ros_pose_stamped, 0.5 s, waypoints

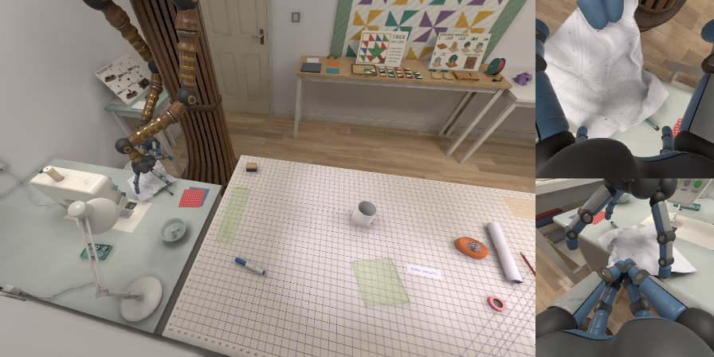R 425 -82 858, 74 58 -34, 25 -71 -66, 0, tips 0 -9 183, 12 -2 184, -2 8 183, -14 1 182. L 527 -10 835, -16 7 -98, -91 36 18, 195, tips 0 137 159, 138 0 162, 0 -138 162, -138 0 162. Base. Camera 1219 893 1811, -63 -17 -76, -23 97 -4
right_pose: {position: {x: 0.4246, y: -0.0817, z: 0.8577}, orientation: {x: -0.817, y: 0.048, z: -0.431, w: 0.380}}
right_gripper: {position: 0.0000}
right_thumb: {thumb_x: 0.0000, thumb_y: -0.0090, thumb_z: 0.1826}
right_index: {index_x: 0.0118, index_y: -0.0015, index_z: 0.1844}
right_middle: {middle_x: -0.0017, middle_y: 0.0081, middle_z: 0.1828}
right_ring: {ring_x: -0.0141, ring_y: 0.0013, ring_z: 0.1818}
left_pose: {position: {x: 0.5273, y: -0.0098, z: 0.8353}, orientation: {x: 0.559, y: -0.824, z: -0.075, w: 0.049}}
left_gripper: {position: 0.1954}
left_thumb: {thumb_x: 0.0000, thumb_y: 0.1365, thumb_z: 0.1586}
left_index: {index_x: 0.1376, index_y: -0.0001, index_z: 0.1619}
left_middle: {middle_x: 0.0004, middle_y: -0.1382, middle_z: 0.1618}
left_ring: {ring_x: -0.1381, ring_y: 0.0000, ring_z: 0.1619}
base: {forward: 0.0000, left: 0.0000, turn_left: 0.000}

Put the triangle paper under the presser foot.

right_pose: {position: {x: 0.4248, y: -0.0818, z: 0.8577}, orientation: {x: -0.817, y: 0.048, z: -0.431, w: 0.380}}
right_thumb: {thumb_x: 0.0000, thumb_y: 0.0062, thumb_z: 0.1745}
right_index: {index_x: -0.0113, index_y: 0.0001, index_z: 0.1732}
right_middle: {middle_x: 0.0000, middle_y: -0.0129, middle_z: 0.1717}
right_ring: {ring_x: 0.0052, ring_y: 0.0004, ring_z: 0.1706}
left_pose: {position: {x: 0.5281, y: -0.0102, z: 0.8211}, orientation: {x: 0.559, y: -0.825, z: -0.072, w: 0.048}}
left_thumb: {thumb_x: 0.0000, thumb_y: 0.1371, thumb_z: 0.1582}
left_index: {index_x: 0.1379, index_y: -0.0001, index_z: 0.1617}
left_middle: {middle_x: 0.0004, middle_y: -0.1384, middle_z: 0.1616}
left_ring: {ring_x: -0.1383, ring_y: 0.0000, ring_z: 0.1617}
base: {forward: 0.0002, left: -0.0003, turn_left: 0.000}
